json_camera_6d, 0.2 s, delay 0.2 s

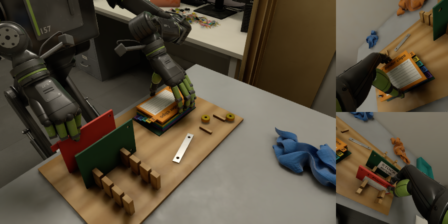R -213 51 575, 1 77 64, 75 42 -51, 0, tips 15 37 125, 16 54 126, 6 44 74, -10 40 66, -21 39 59. L -1 -32 764, 0 77 64, -74 -43 52, 96, tips 18 14 122, 22 -102 124, 3 -101 124, -13 -114 118, -28 -111 97. Base. Camera 1314, -1 -77 -64
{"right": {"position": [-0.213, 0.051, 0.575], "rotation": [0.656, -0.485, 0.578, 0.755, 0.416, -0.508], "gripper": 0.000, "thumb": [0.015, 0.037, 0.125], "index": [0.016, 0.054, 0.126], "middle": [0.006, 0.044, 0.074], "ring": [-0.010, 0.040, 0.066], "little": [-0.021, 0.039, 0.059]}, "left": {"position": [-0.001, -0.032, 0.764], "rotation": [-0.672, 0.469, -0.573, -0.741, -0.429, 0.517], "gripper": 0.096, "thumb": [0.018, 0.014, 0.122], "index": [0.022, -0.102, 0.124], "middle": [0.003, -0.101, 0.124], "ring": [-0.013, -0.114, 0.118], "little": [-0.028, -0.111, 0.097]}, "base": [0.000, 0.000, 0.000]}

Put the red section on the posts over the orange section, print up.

{"right": {"position": [-0.213, 0.051, 0.575], "rotation": [0.656, -0.485, 0.578, 0.755, 0.417, -0.507], "gripper": 0.000, "thumb": [0.016, 0.052, 0.119], "index": [0.018, 0.042, 0.121], "middle": [0.006, 0.044, 0.070], "ring": [-0.010, 0.040, 0.062], "little": [-0.020, 0.039, 0.056]}, "left": {"position": [-0.001, -0.029, 0.766], "rotation": [-0.672, 0.468, -0.574, -0.740, -0.430, 0.517], "gripper": 0.086, "thumb": [0.017, 0.002, 0.125], "index": [0.022, -0.094, 0.125], "middle": [0.004, -0.094, 0.124], "ring": [-0.013, -0.114, 0.118], "little": [-0.028, -0.111, 0.097]}, "base": [0.000, 0.000, 0.000]}
